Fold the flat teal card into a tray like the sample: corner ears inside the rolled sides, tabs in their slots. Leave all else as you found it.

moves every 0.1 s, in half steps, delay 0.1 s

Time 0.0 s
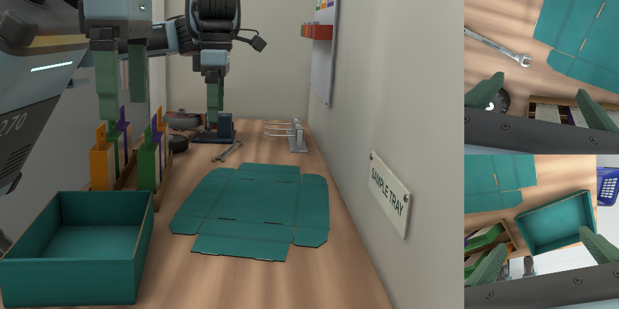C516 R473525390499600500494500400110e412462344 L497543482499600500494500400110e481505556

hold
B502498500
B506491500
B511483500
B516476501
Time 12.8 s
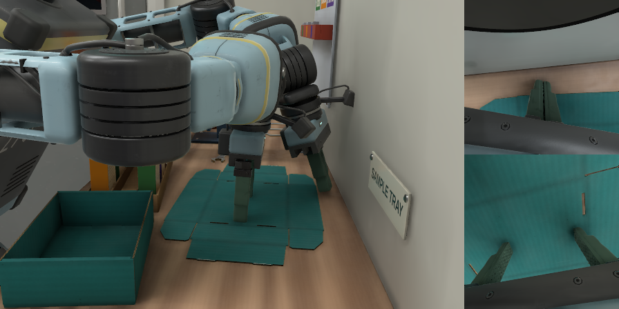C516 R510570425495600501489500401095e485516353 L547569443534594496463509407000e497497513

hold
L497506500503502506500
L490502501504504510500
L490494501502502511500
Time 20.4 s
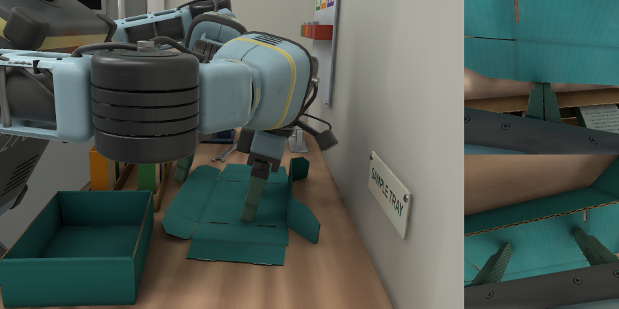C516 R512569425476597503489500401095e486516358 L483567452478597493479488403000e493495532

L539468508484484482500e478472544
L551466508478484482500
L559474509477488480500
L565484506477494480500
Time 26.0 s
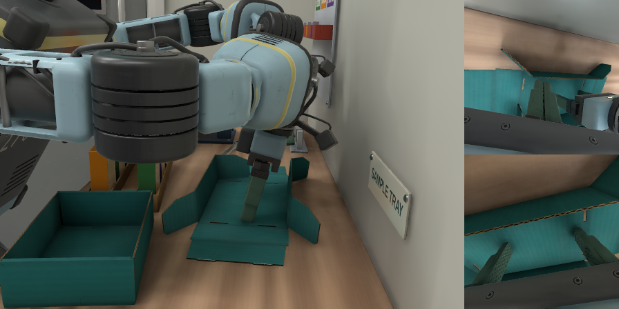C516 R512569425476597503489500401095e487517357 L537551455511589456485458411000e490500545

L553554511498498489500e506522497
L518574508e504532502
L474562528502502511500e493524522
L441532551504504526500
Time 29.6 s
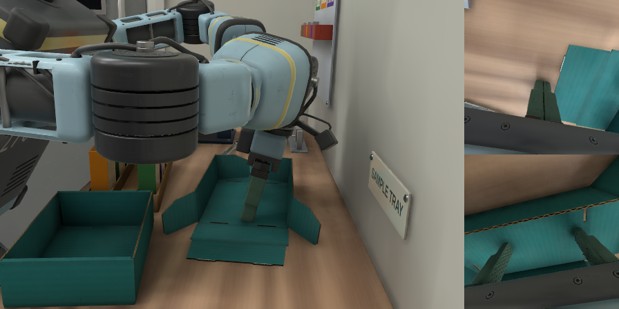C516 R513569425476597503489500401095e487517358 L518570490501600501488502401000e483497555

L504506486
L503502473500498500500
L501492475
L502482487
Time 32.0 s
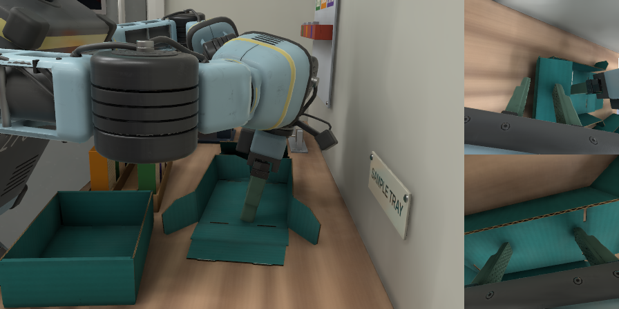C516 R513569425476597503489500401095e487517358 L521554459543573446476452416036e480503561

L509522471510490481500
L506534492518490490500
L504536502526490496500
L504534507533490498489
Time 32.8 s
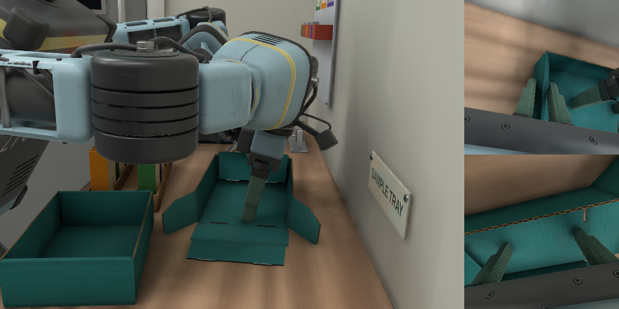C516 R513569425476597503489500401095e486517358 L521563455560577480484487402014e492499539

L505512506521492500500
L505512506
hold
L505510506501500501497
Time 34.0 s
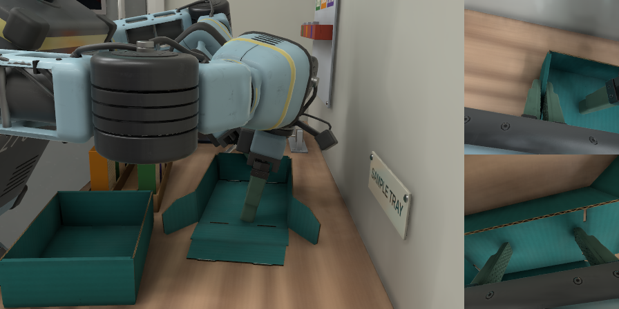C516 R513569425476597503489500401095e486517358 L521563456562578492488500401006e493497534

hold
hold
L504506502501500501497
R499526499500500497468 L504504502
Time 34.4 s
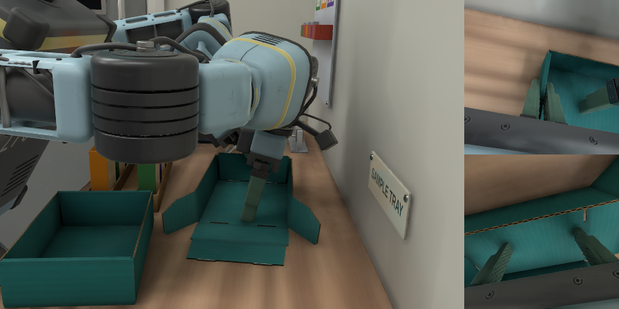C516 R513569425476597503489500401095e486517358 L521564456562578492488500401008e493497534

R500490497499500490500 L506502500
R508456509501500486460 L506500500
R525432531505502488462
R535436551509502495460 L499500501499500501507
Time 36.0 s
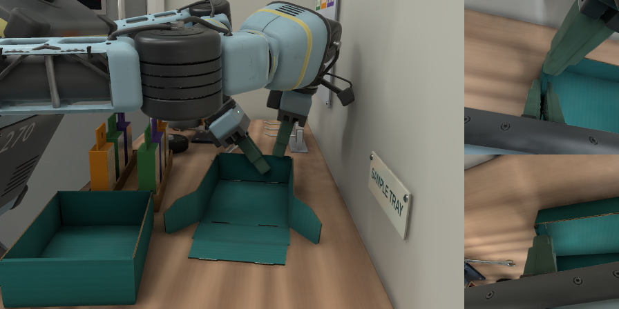C516 R527556455479596519488517402000e491512385 L522564457562578493488500401007e493497534

L500504497
hold
hold
hold
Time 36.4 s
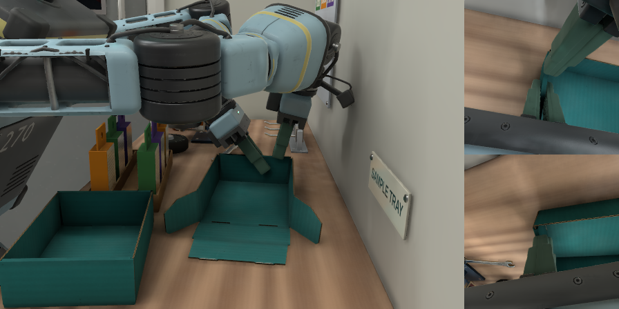C516 R527557455480596520488518402000e491513384 L522564457562578493489500401007e493497534

hold
hold
R500550497 L500502497500500500511
hold
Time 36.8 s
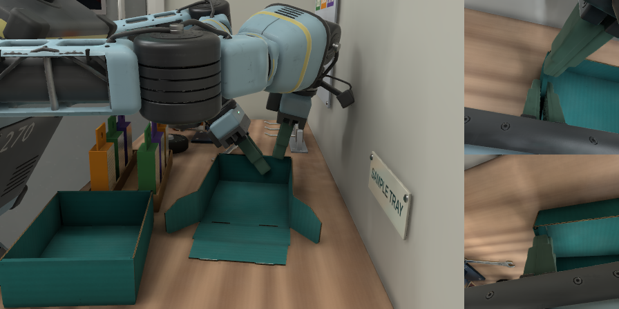C516 R527557455480596520488518402000e491513384 L522564457562578493489500401006e493498534

hold
hold
R500534497 L500492503501500504511
R502498496 L489460502502500514500
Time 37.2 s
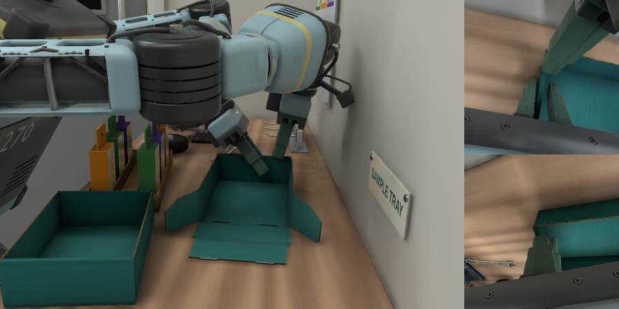C516 R527557455480596520488518402000e491513385 L521564456561579493489500401024e493497534

R498470486497502500500e501476489 L480438502503500521506
R490460456502502487500 L472438496503500527500
R480470427507504481500 L471452486504500529505
R472486418511504482500 L479474473504500529500
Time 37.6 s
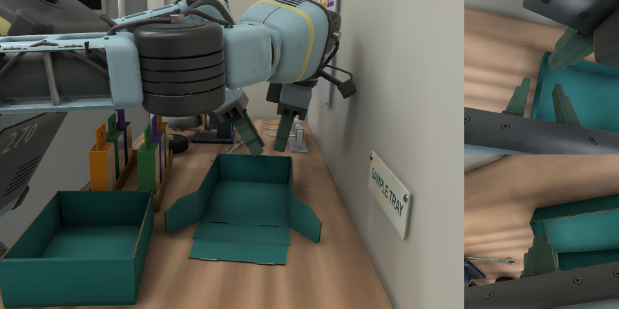C516 R525551449485597521488519403000e490509371 L516552456547588494489500401040e491489535

R466496423511502485500 L488494465504500531505
R463500426512502486500e462510389 L491508466504500531500
R459500427515502489500e453512391 L492518470503500530503
R454498428515502489500 L496538474503500530500
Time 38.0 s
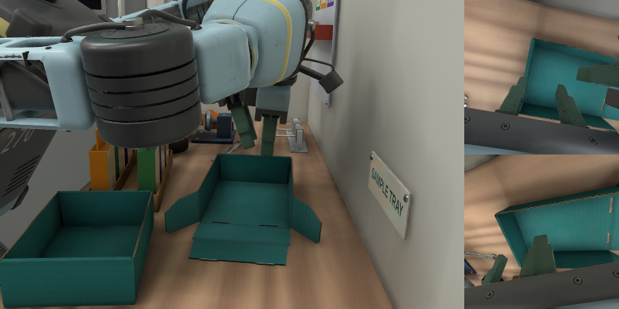C516 R517550432497595530488529405000e482512346 L514550449526597497489500401048e494491526

R448502436512500495500 L504560483503500530500
R427502452508496503500 L517576495504496531500e515550475
R423506459505496509500 L507574496503500527500
R415508466505496514500 L503556497501500513500
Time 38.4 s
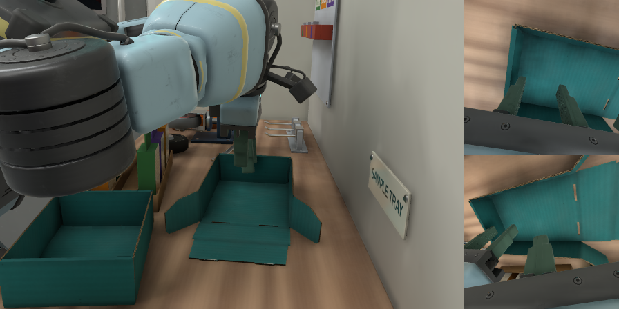C516 R504550419499593537488537408000e470515330 L514564445504600499488500401048e497500521

R412508471503496519500 L500542500500500503503
R412508474502496520500e464504465 L500538500
R426506478501496516500e466502468 L501536501
R462504488501498510500e482504483
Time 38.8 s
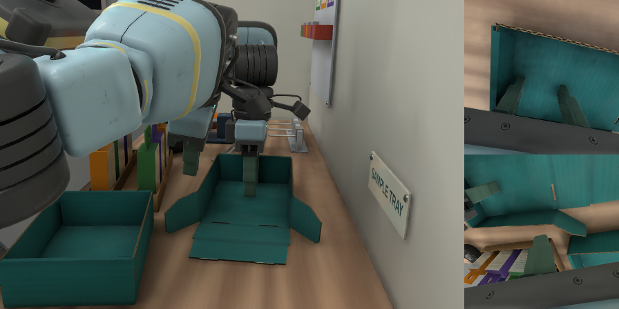C516 R485551413486591539486537408000e462517321 L514570445501600499488499401050e497504520

Re497500497
hold
hold
R504502499
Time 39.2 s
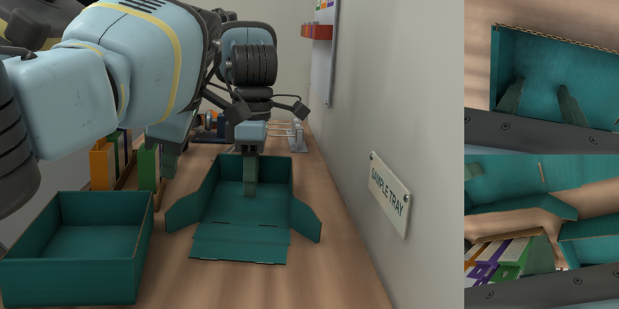C516 R482552412484590539485537408000e462517321 L514570445501600500488500401050e497504520

hold
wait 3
R507502499
hold
R507502499
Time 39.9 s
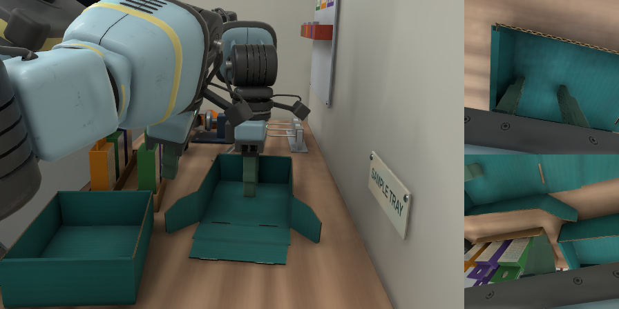C516 R482552412484590539485537408000e462517321 L514570445501600500488500401050e497504520

hold
hold
R503506500
R503524500500498500500
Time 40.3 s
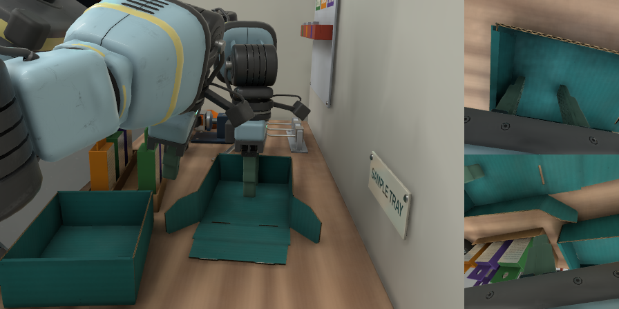C516 R483552412484590539485537408000e462517321 L514570445501600500488500401050e497504520

R501544501
R501556501
R507556493
R528540456499502490500
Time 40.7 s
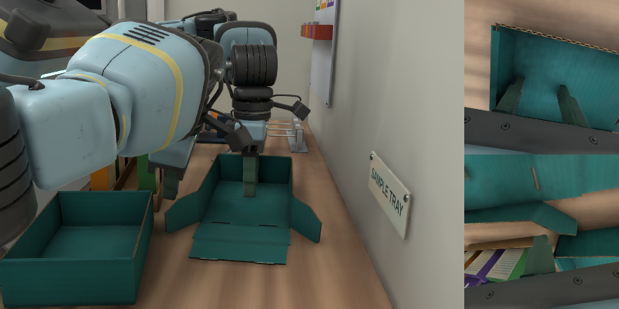C516 R483563412483590539486537408000e461522320 L514570445501600500488500401050e497504520

R549522426497504481500
R569510448496504474500
R583504493497504473500e511492506
R573502534498504483500
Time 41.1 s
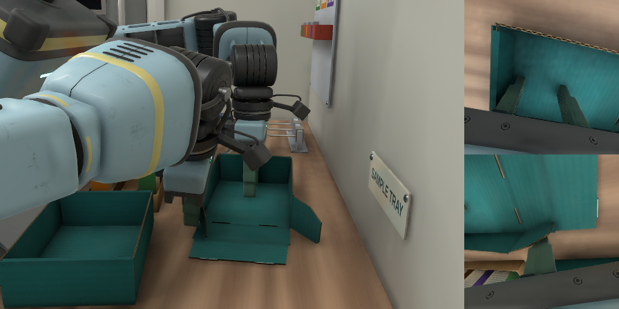C516 R496566402501593538490538408000e456522317 L514570445501600500488500401050e497504520

R546502558
R506502575500500503500
R480500577501498504500
R516498545501500501500
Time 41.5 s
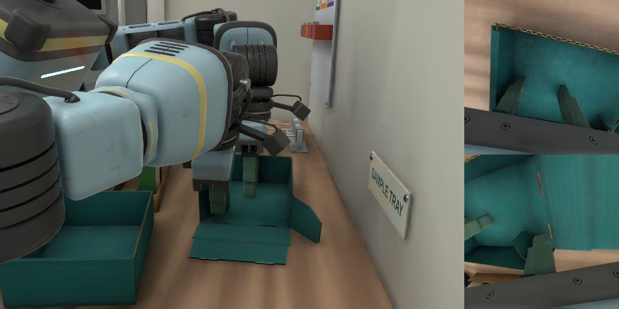C516 R499565417501593537490537408000e467523327 L514570445501600500488500401050e497504520

R566498505500502497500
R576490488499502496500
R556476487500500497500
R532450488e504470502
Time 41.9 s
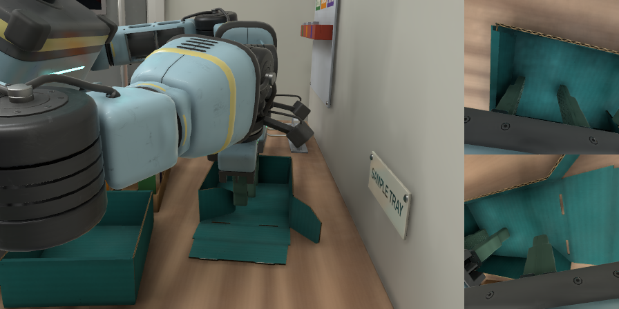C516 R511562417504593537490537408000e471522331 L514570445501600500488500401050e497504520

R521432484500500497500e500460497
R541448471499502490500e495472491
R569478457498504483500
R585496451498504480500
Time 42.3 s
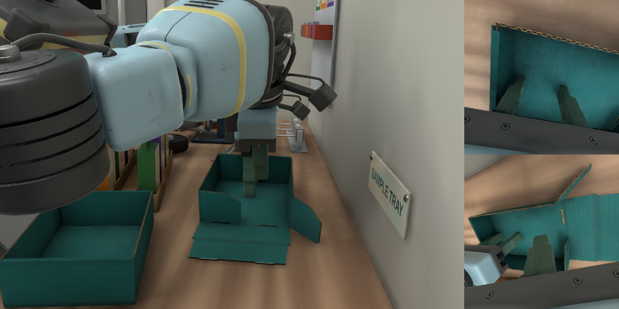C516 R520552411511592537492537408000e471516330 L514570445501600500488500401050e497504520

R588504451498504480500
R585514454497504479500
R577526457498504480500
R551554473499504487500e492520494
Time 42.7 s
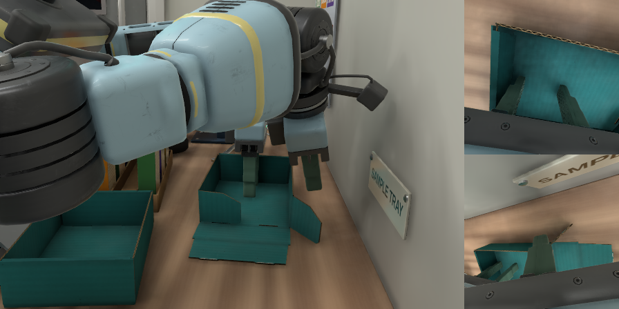C516 R538554401526590535495537407000e470519329 L514570445501600500488500401050e497504520

R515576487500502497500e490526492
R464560487501498513500e482520483
R423532483501494528500e474508475
R412510498502494533500e480502481
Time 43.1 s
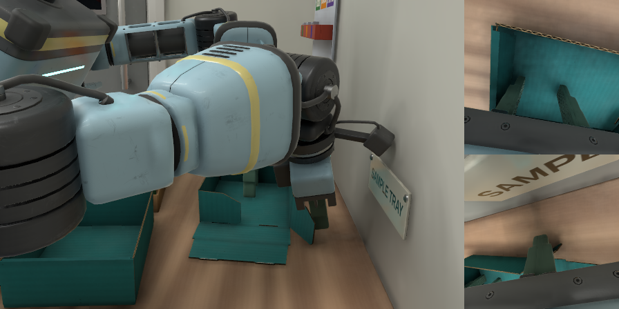C516 R531565398518592536493537407000e466522325 L514570445501600500488500401050e497504520

R418508523504494531500e497500497
R444504548502496520500
R474502564
R510502571
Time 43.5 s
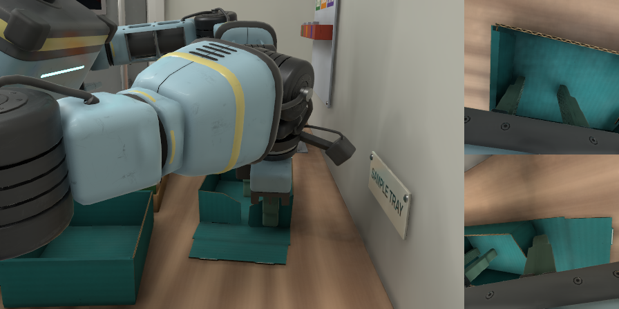C516 R518566407504593537490537408000e468523327 L514570445501600500488500401050e497504520

R536502567501500499500
R532500541
hold
hold
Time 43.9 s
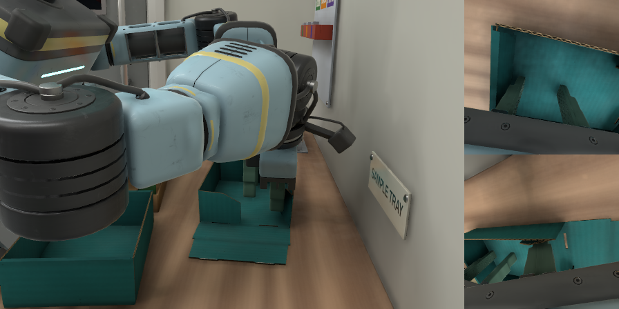C516 R523565416505593537491538408000e474523335 L514570445501600500488500401050e497504520

R503502497500500500500
R504504499
R499504501
R470502505
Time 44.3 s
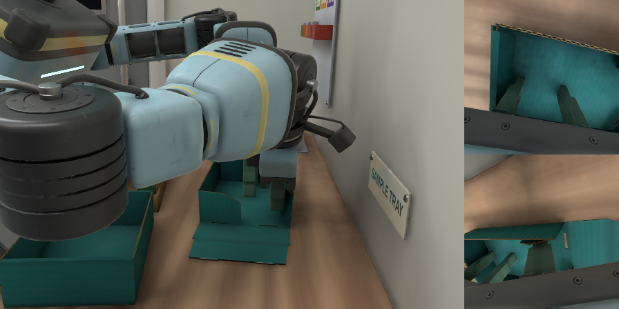C516 R522565416505593537491538408000e474523335 L514570445501600500488500401050e497504520

R440498508500500503500
R440490505e483490478
R455478500e487482482
R477450489e491472487
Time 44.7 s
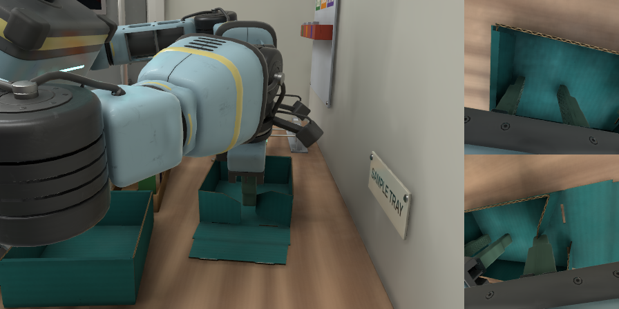C516 R510562417504593537490537408000e471521330 L514570445501600500488500401050e497504520

R496432474497500503500e495464491
R505452442487500504500e485466481
R502486412479498503500
R498508399474500504500
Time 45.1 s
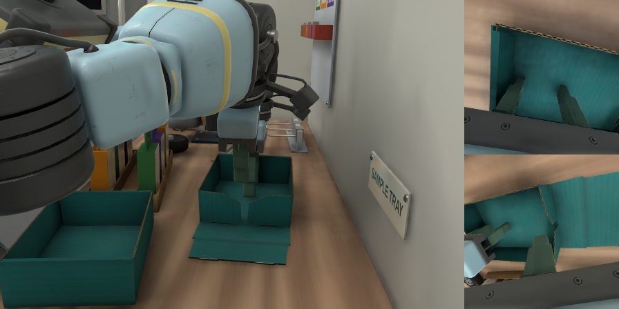C516 R509553405503596529490529405000e467515326 L514570445501600500488500401050e497504520

R498520399474500504500
R497534404473500503500
R496546409473500503500
R494558427474500504500e480506483
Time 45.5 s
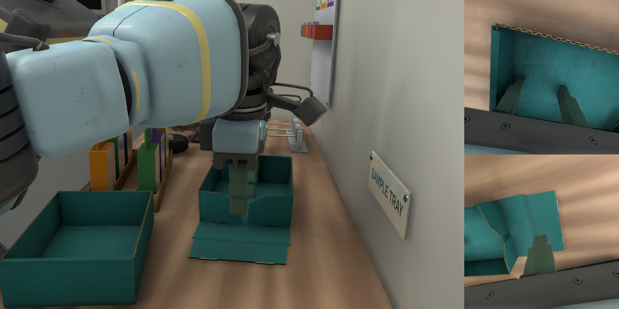C516 R507559384501600509490509401000e460515319 L514570445501600500488500401050e497504520

R493568447477500504500e486512491
R497558470486500502500e493514495
R502544490
R503524500
